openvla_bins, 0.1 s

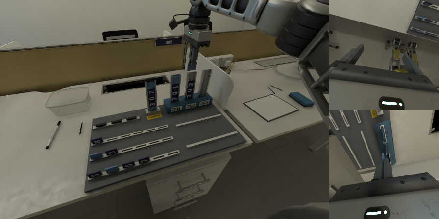R 110 -185 526, 0 75 67, -31 -64 71, 3. L -379 87 139, 0 74 67, 95 -21 23, 110. Base. Head -18 42. Camera 460, 0 -74 -67

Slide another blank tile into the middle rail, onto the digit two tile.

130 128 133 128 128 128 0 128 128 128 128 128 128 255 128 128 128 128 128
